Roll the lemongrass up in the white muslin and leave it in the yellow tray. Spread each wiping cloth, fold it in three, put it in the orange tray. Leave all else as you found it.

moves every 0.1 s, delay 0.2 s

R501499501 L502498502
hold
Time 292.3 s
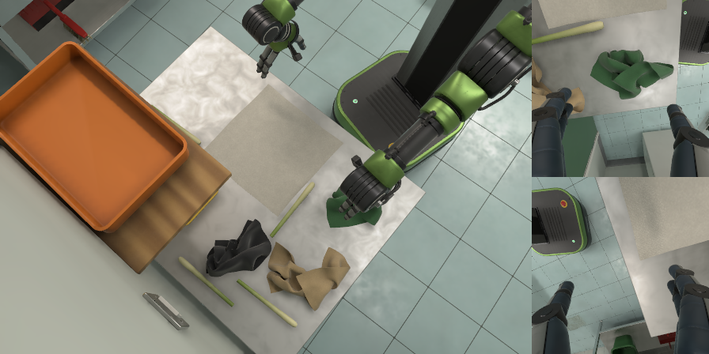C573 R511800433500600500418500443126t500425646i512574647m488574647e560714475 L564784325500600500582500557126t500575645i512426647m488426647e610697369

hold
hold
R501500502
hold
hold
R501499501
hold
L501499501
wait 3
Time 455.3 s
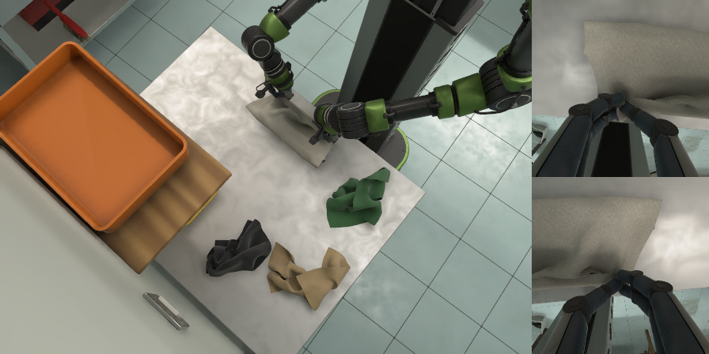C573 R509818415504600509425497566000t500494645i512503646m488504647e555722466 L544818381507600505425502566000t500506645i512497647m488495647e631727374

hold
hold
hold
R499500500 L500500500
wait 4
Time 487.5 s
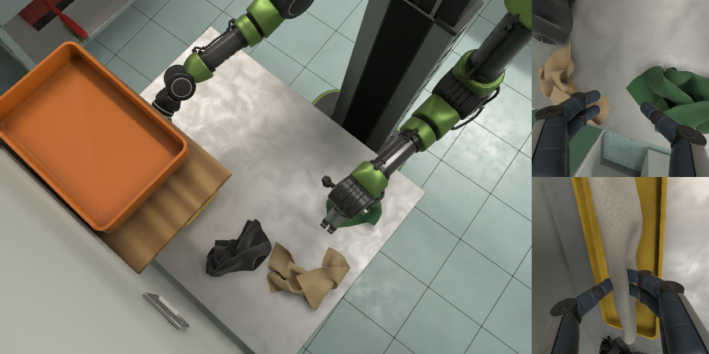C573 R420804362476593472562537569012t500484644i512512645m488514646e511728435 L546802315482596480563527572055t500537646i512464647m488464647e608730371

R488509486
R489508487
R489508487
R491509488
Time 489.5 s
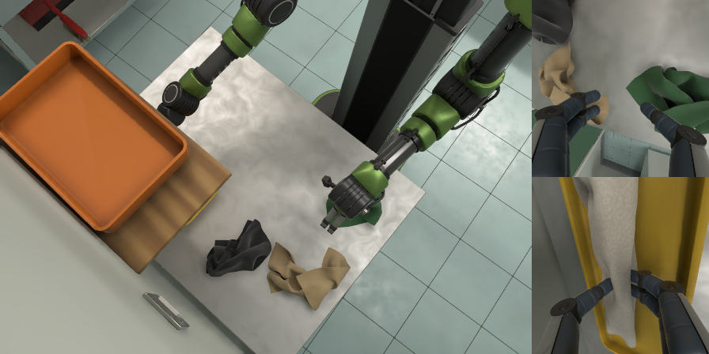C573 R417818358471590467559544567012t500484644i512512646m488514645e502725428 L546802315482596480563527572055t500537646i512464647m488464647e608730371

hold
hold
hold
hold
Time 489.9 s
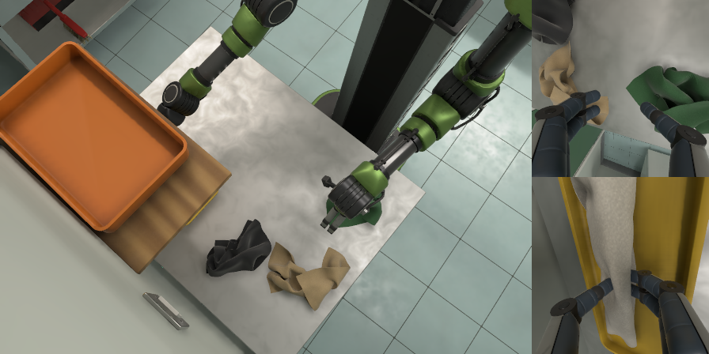C573 R417818358471590467560544567012t500484644i512512646m488514645e502725428 L546802315482596480563527572055t500537646i512464647m488464647e608730371

hold
hold
hold
hold
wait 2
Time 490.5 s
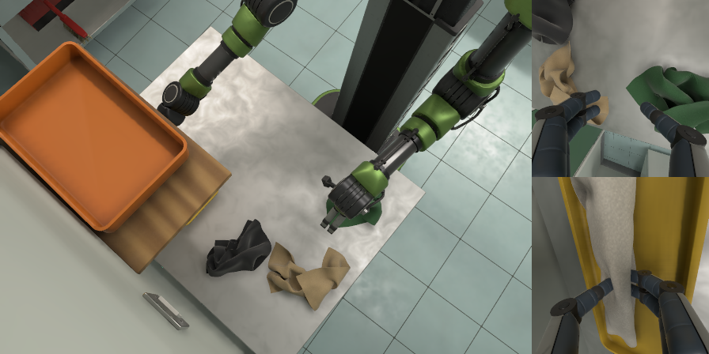C573 R417818358471590467560544567012t500484644i512512646m488514645e502725428 L546802315482596480563527572055t500537646i512464647m488464647e608730371

Rt500505498i500496498m500497499
Rt500495501i500507501m500507501
R502499501t500483501i500518501m500518501
Rt500479502i500518501m500521501
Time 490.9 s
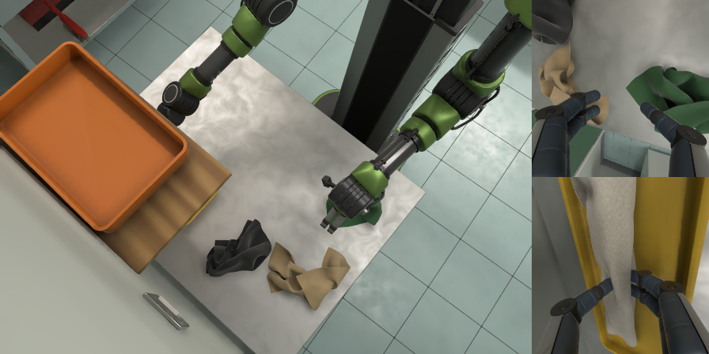C573 R417818358471590467559544567014t500484644i512514646m488515646e502725428 L546802315482596480563527572055t500537646i512464647m488464647e608730371

Rt500484501i500517500
hold
hold
hold
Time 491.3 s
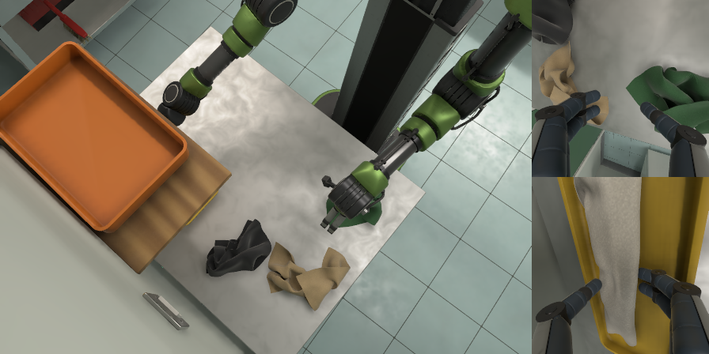C573 R417818359471590467559544567053t500464646i512534647m488535647e502725429 L546802315482596480563527572055t500537646i512464647m488464647e608730371

hold
R501499501
R501499502
R502499502
R502499502
R502498502
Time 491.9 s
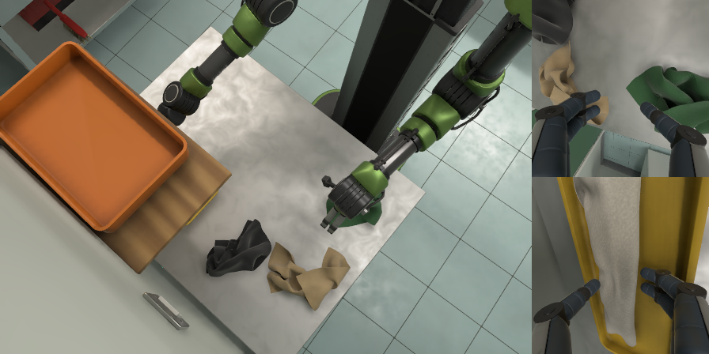C573 R417818359471590467560544567056t500463646i512536646m488536647e502725429 L546802315482596480563527572055t500537646i512464647m488464647e608730371

R502498502
R502498502
R502499502
R502499502
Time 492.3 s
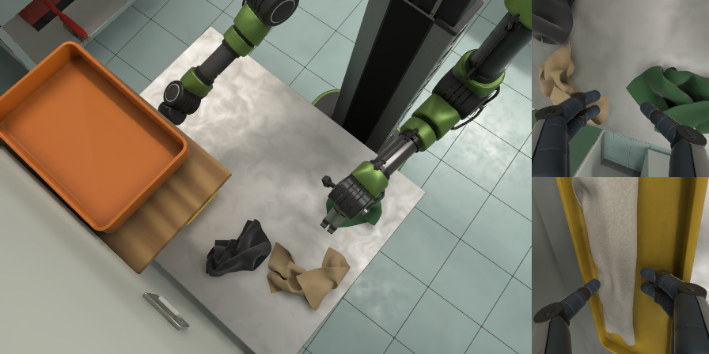C573 R418818359471590467559544567056t500463646i512536646m488536647e503725429 L546802315482596480563527572055t500537646i512464647m488464647e608730371

R502499502
R502499502
R502498502
R502495503
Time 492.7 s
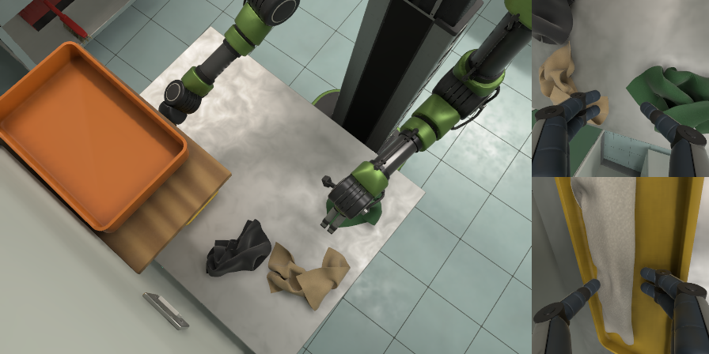C573 R418818360471590467559544567056t500463646i512536646m488536647e504726430 L546802315482596480563527572055t500537646i512464647m488464647e608730371

R503491503
R504487504
R505484505
R505482506
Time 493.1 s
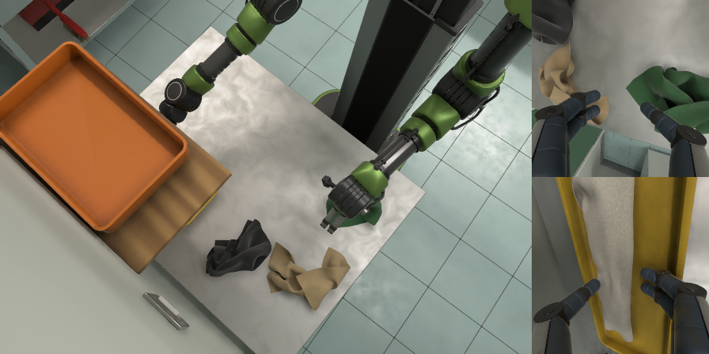C573 R419816361471590467559544568056t500463646i512536646m488536647e506726432 L546802315482596480563527572055t500537646i512464647m488464647e608730371

R507480507
R508477509501500499500
R510475511
R511474513502500498500
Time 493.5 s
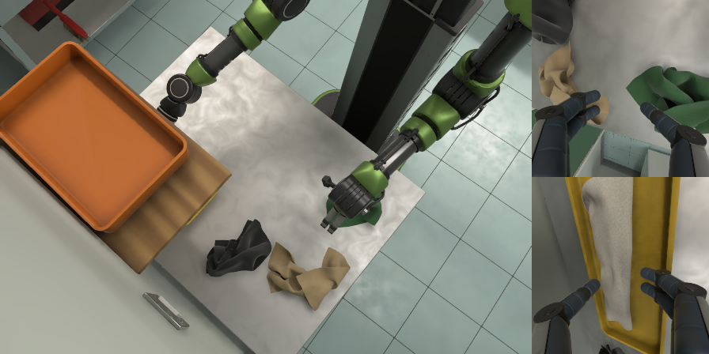C573 R421809363471590467559543568056t500463646i512536646m488536647e512728436 L546802315482596480563527572055t500537646i512464647m488464647e608730371

R511477513
R508482510
R506489507501500499500
hold
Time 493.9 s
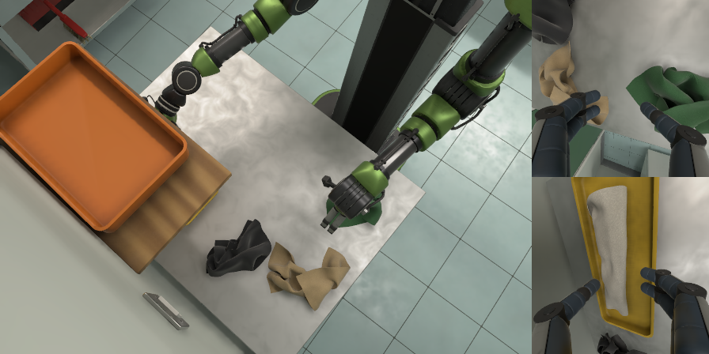C573 R424801367473591469560541568056t500463646i512536646m488536647e519729440 L546802315482596480563527572055t500537646i512464647m488464647e608730371

hold
hold
hold
R507496504499500497500t500505500i500495500m500495500 L502504501501501499500t500495500i500505500m500505500
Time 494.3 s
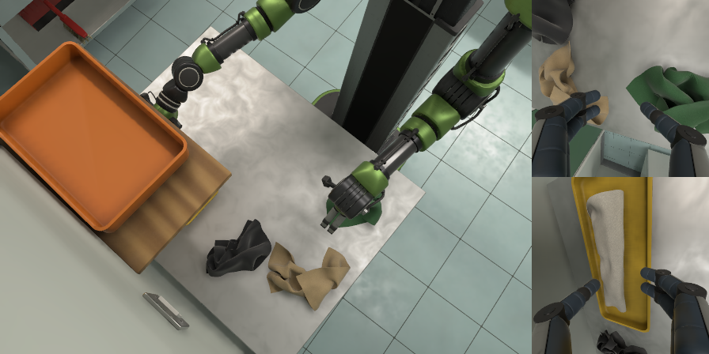C573 R425800368474592470560540569056t500463646i512536646m488536647e520729441 L546802315482596480563527572055t500537646i512464647m488464647e608730371

R516493508498500493500 L504510502503502497500
R526490513496499487500t500505500i500495500m500495500 L506518504505504495500t500495500i500505500m500505500
R534489516495499483500t500505500i500495500m500495500 L507523504507505493500t500495500i500506500m500505500
R537488517494498481500t500507498i500495499m500495499 L507527505508506492500t500495500i500506500m500506500
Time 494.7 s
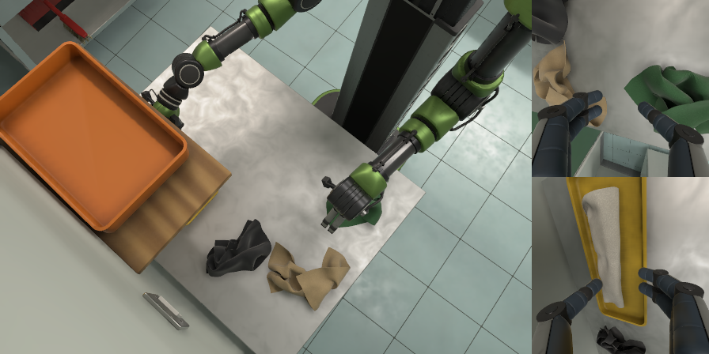C573 R429798370480593468563537568047t500468646i512531647m488531647e523730443 L547805316484597483566523572046t500532646i512468647m488469647e607730370

R539489516494498480500t500502500i500498500m500498500 L507527504509507491500t500493499i500506499m500506499
R537490514493498479500t500506499i500495499m500495499 L506524504508506492500t500498500i500502500m500503500
R535492512493497479500t500499501i500500501m500500501 L504520503506505494500
R534494510493496480500m500501500 L503517502505504495500
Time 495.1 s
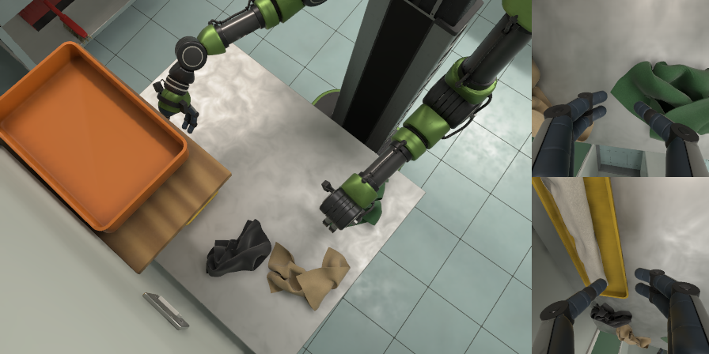C573 R443795375502592460569527567038t500473645i512527646m488527646e529730446 L549815317493600493573509568034t500526645i512474647m488474646e600729364

R533494509492496480500 L503515502504503496500
R533495508491495481500t500498500i500501500m500501500 L502512501503502497500
R532496507491495481500 L501510501
R531497506491495481500 L501507501
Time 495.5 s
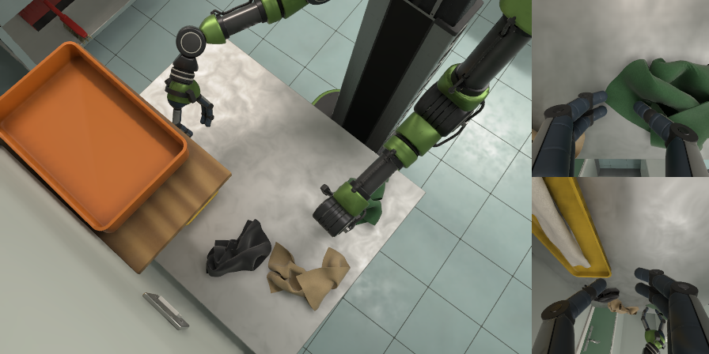C573 R455793377526584452571517568039t500472646i512528647m488528646e531730447 L550821318499600499576502565035t500527646i512474647m488474647e596728360

R530497505491495480500 L501504501
R529498504491495481500
R528498502491495481500
R528499500491495481500 L501502500
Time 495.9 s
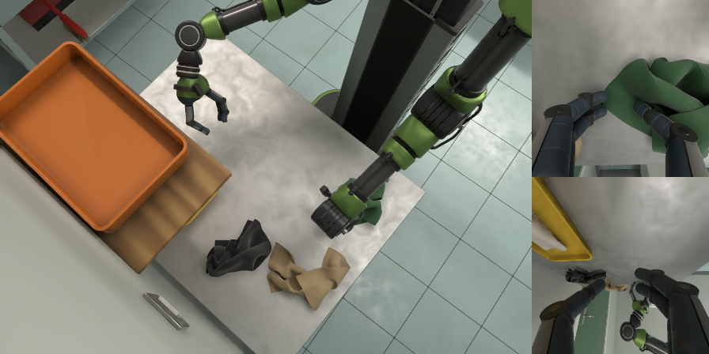C573 R466791379546570446570508571040t500471645i512528647m488528647e531730447 L550822318499600499576501565035t500527646i512474647m488474647e595728359

R526499499491495481500 Lm500499500
R520500499492496485500
R514500499494497489500 Li500500499
R509500499497498494500
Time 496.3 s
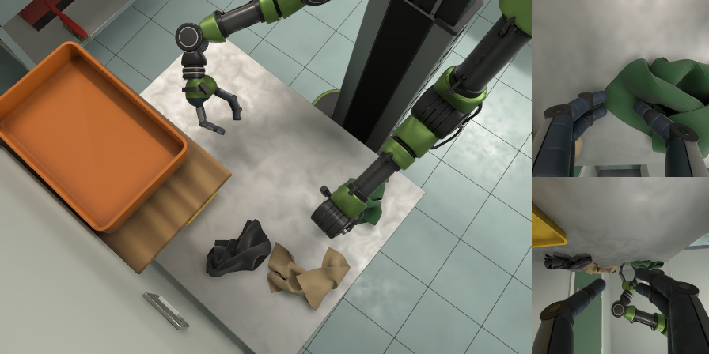C573 R475791378563552442567501574040t500471645i512528647m488528647e529730446 L550822318499600499576501565035t500527645i512474647m488474647e594728359

hold
hold
Lt500501500i500500501
hold
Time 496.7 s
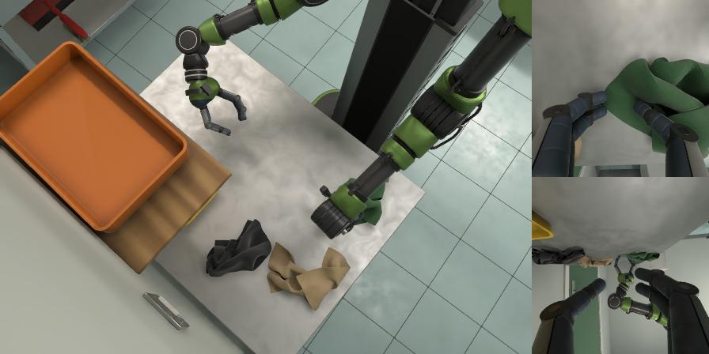C573 R477791378566547442566500575040t500471645i512528647m488528647e528730445 L550822318499600499576501565036t500527645i512474647m488474647e594728359

hold
L502501501t500496500i500505500m500505500
L502502502
L503502502t500496500i500505500m500505500
Lt500496500i500505500m500505500
L503501502t500496500i500504500m500505500
L503501502t500496500i500504500m500505500
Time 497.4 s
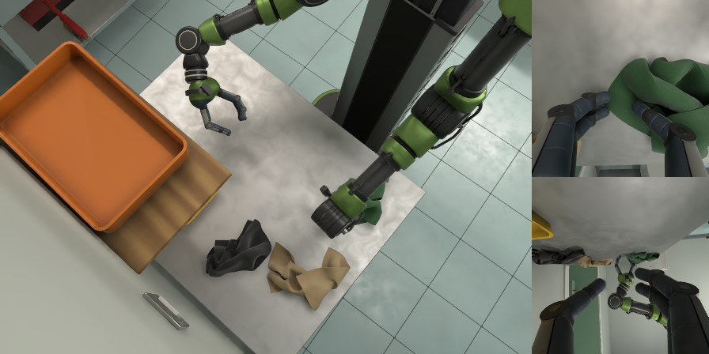C573 R477791378566547442566500575040t500471645i512528647m488528647e527730445 L550822318499600499576501565027t500523645i512479646m488479646e595728359

L503501503t500496500i500504500m500504500
Li500504500m500504500
L503501503t500497500i500504500m500504500
Lt500497501i500504501m500504501
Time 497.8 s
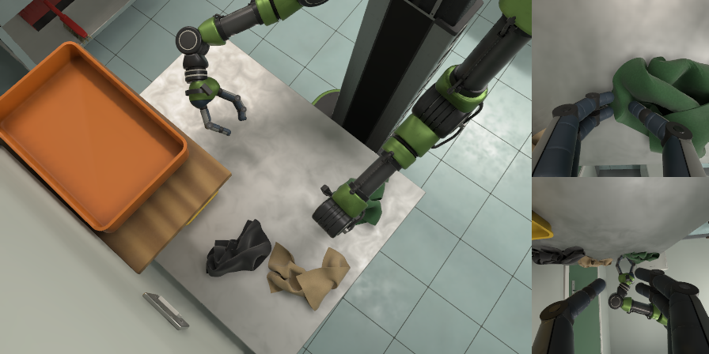C573 R477791378566547442566500575040t500471645i512528647m488528647e528730445 L551822319499600499576501565017t500518645i512484646m488485646e595728360

L504501503t500497501i500504501m500504501
Lt500496500i500504500m500505500
L503502502t500495500i500506500m500506500
L503502502t500495500i500505500m500505500
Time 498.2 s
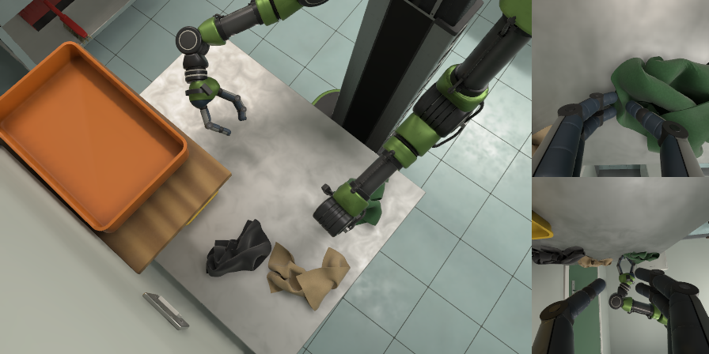C573 R477791378566547442566500575040t500471645i512528647m488528647e528730445 L552822319499600499576501565009t500515645i512489647m488489647e596728360

Li500505500m500505500
Lt500499500i500506500m500506500
Li500501499m500506499
Lt500489495i500509496m500508496
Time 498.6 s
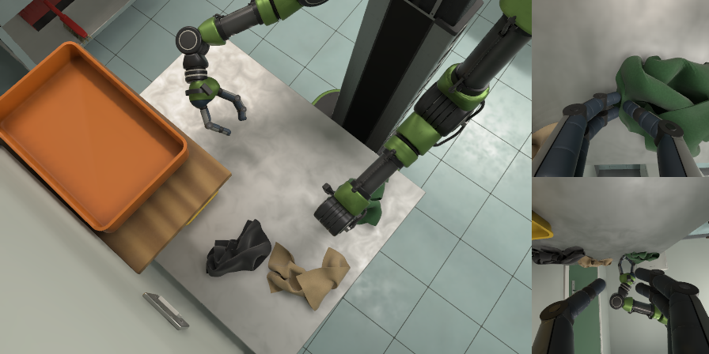C573 R477791378566547442566500575040t500471645i512528647m488528647e527730445 L552822320499600499576501565002t500512646i512492647m488494647e597728361

Lt500479490i500516492m500514492
Lt500473485i500522489m500519489
Li500520490
Lm500518490
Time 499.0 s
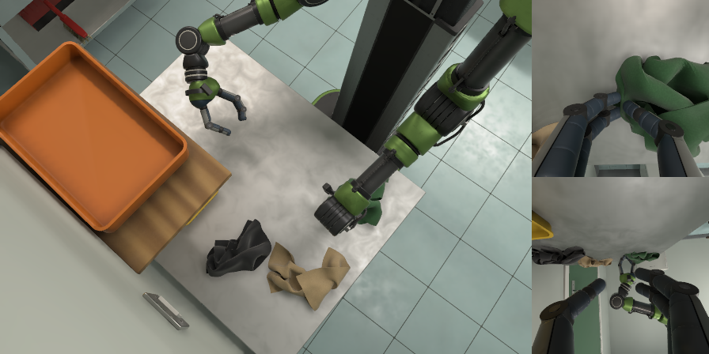C573 R477791378566547442566500575040t500471645i512528647m488528647e527730445 L552822320499600499576501565000t500510645i512494646m488497646e597728361

Lt500476487
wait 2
L501496502498499501500
L501489503497497503500
L501479504495494505500
L501471506493491507500
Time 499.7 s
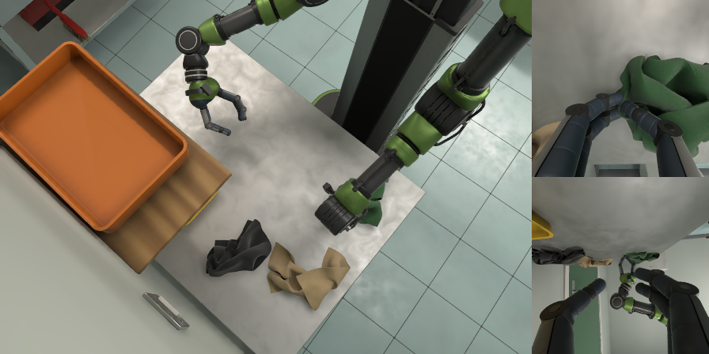C573 R477791378566547442566500575040t500471645i512528647m488528647e528730445 L552821320498600498575503566000t500509644i512496646m488497646e598729362

R501499501 L501466507493490508500
L501465508493488508500
L499464507494486509500
L498464507496483509500
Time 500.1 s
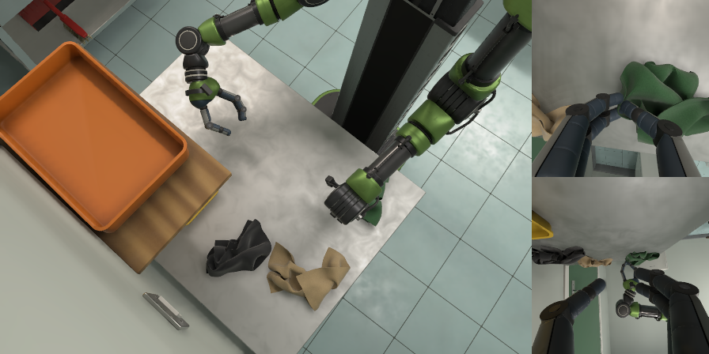C573 R477791378566547442566500575040t500471645i512528647m488528647e528730445 L552810322490599489566515574000t500509644i512496646m488497646e608730371

L497464508497481510500
L497465509498480510500
L496465510498480510500
L495465510498480510500
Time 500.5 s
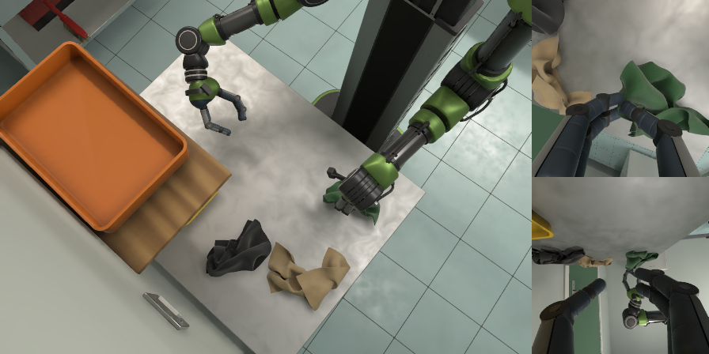C573 R477791378566547442566500575040t500471645i512528647m488528647e527730445 L551798324482597482547525585000t500509644i512496646m488497646e615729378

L495466509498480510500
L494467509498480510500
L494468508500479509500
L493469507502479508500
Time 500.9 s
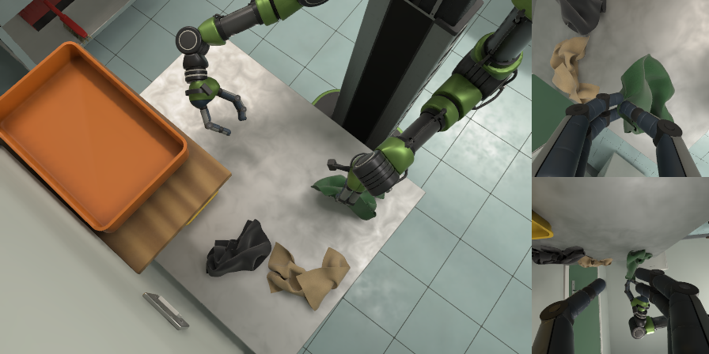C573 R477791378566547442566500575040t500471645i512528647m488528647e527730445 L548786327476594474522531593000t500509644i512496646m488497646e621728383

L492470506504479508500
L491471505505480508500
L491472505505480508500
L491472505505480508500
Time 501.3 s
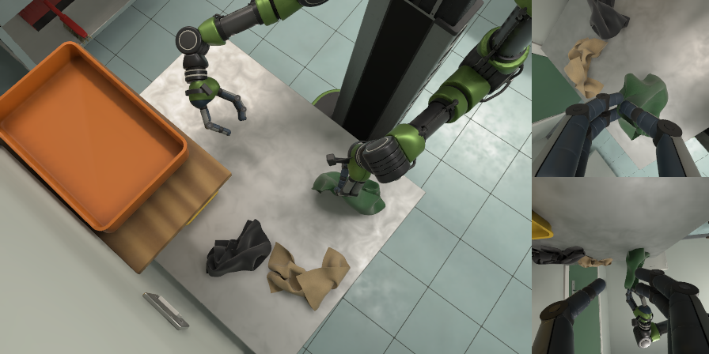C573 R477791378566547442566500575040t500471645i512528647m488528647e527730445 L545776329475592471495528596000t500509644i512496646m488497646e624727386

L490472505505479508500
L490473504505479508500
L490473503505479507500
L491474503505480507500
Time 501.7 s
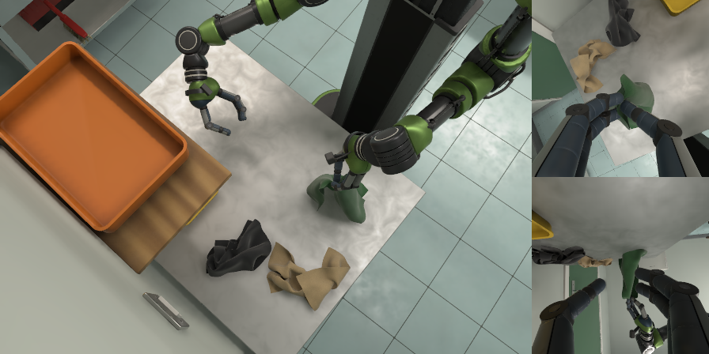C573 R477791378566547442566500575040t500471645i512528647m488528647e527730445 L542766330474592470469521593000t500508644i512496646m488497646e626727387

L491474503505480507500
L491475503506480507500
L491475503506479505500
L491475503507479503500
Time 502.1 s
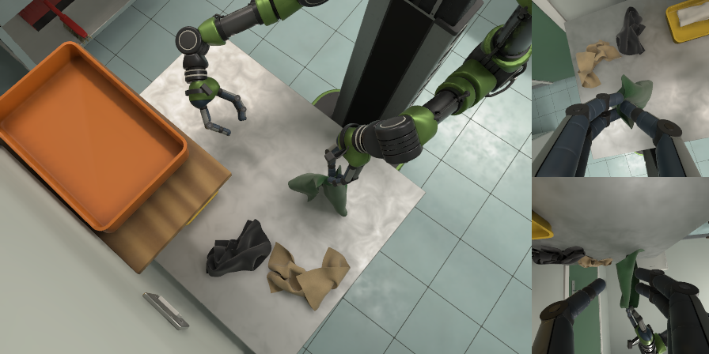C573 R477791378566547442566500575040t500471645i512528647m488528647e527730445 L538757331474592470446512583000t500508644i512496646m488497646e626727387

L491475503508479502500
L491475503508479502500
L491476502508479502500
L492476502508480502500
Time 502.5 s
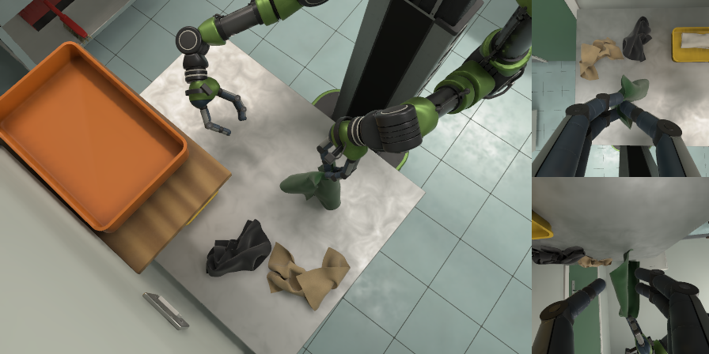C573 R477791378566547442566500575040t500471645i512528647m488528647e527730445 L535749332479594472426503567000t500508644i512496646m488497646e624728383

L492476502509480502500
L492476502509479501500
L492477502508479501500
L492478502508479501500
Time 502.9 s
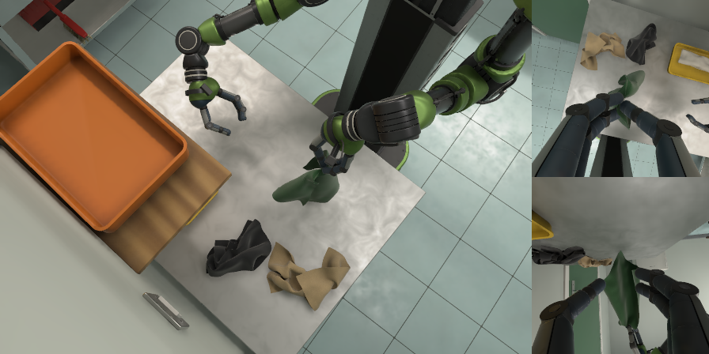C573 R477791378566547442566500575040t500471645i512528647m488528647e527730445 L532740333483596478412496547000t500508644i512496646m488497646e620729379

L493478502508479501500
L493478501508480501500
L495482501507483501500
L496487501505488501500
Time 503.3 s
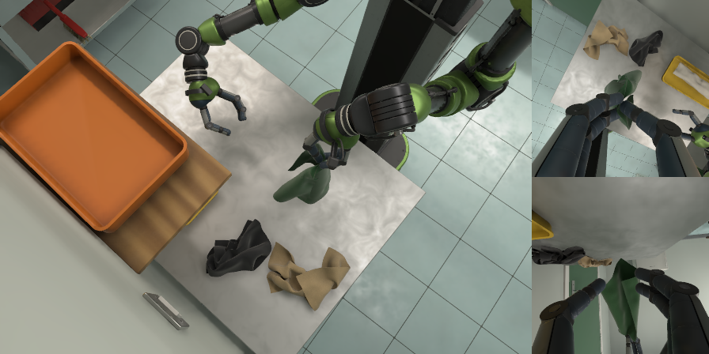C573 R477791378566547442566500575040t500471645i512528647m488528647e527730445 L529733333488598484403492523000t500508644i512496646m488497646e614730375

L498493501503493501500
hold
hold
hold
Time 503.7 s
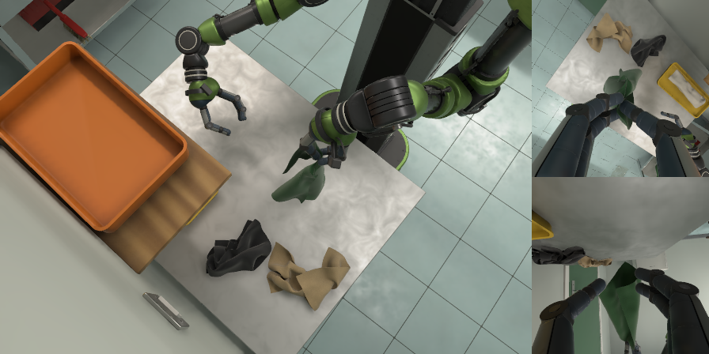C573 R477791378566547442566500575040t500471645i512528647m488528647e527730445 L528730333488598487401490512000t500508644i512496646m488497646e611730373

hold
hold
L502499501
hold
